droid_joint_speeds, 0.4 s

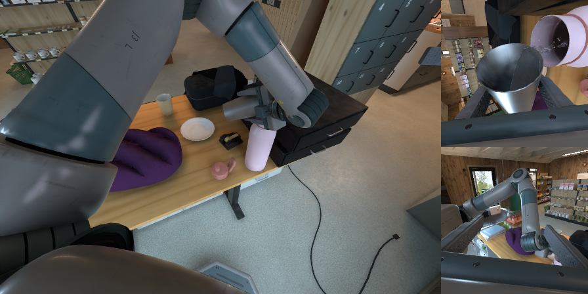R joints 52 31 9 117 -54 88 1, 448 -191 609, -8 99 -7, 98 6 -20, 128. L joints 119 1 -129 109 -103 98 64, 640 128 338, 56 65 -51, -28 -43 -86, 81. Torso joints 824. Camera 130 26 706, 61 23 -76, 36 -93 0

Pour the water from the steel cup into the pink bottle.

[0.00, 0.00, 0.00, 0.00, 0.00, 0.00, 0.00, 0.00, 0.03, -0.01, -0.02, -0.02, 0.01, -0.05, -0.30, 0.44, -0.001]
